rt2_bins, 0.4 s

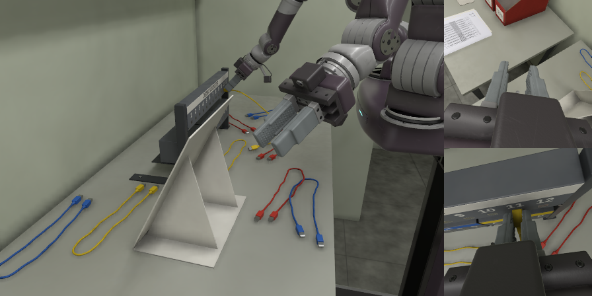R 592 -338 204, 66 0 -75, 0 -100 0, 14. L 316 525 365, 55 64 -53, 76 -65 -1, 29. Base. Camera 263 987 563, 24 -88 -41, -97 -26 -1

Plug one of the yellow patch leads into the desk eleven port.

0 130 127 130 128 128 128 255 128 128 128 128 128 128 177 128 128 128
